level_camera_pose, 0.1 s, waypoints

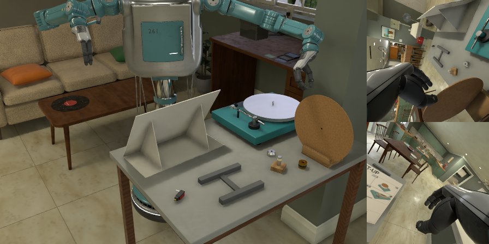R -381 474 1406, 5 98 -17, 29 -18 -94, 44, tips 15 17 124, 21 77 125, 4 77 125. L 503 595 1412, 30 85 -44, 84 -1 55, 24, tips 15 -28 125, 21 -67 125, 4 -66 125. Base. Camera 904, -1 47 88, 100 1 0
R405618602505598483529482406044t500500500i500500500m500500500 L626649603530585456584499555024t500500500i500500500m500500500 B500500500

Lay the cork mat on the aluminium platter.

R405619601506598484529483406044m500501500 L628655599530585457583499555024
